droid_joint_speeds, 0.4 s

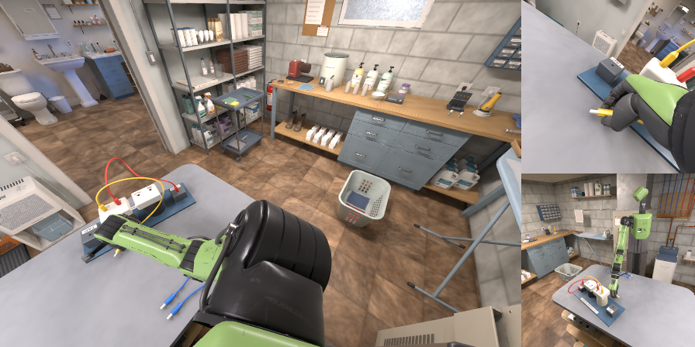R joints 29 8 71 -64 21, 654 -241 29, 3 9 -100, 94 -35 0, 8, tips 14 35 124, 24 58 126, 6 58 125, -10 41 59. Torso joints 817. Base. Head -77 44. Camera 68 -80 696, 16 -70 -69, -98 -22 0

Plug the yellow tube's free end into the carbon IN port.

[0.03, 0.00, 0.17, -0.20, 0.00, 1.00, 0.000, 0.000, 0.000, 0.000, 0.003, 0.002, 0.000, 0.000, 0.000, 0.000, 0.002, -0.004, 0.000, 0.000, 0.000, 0.000, 0.00, 0.00]
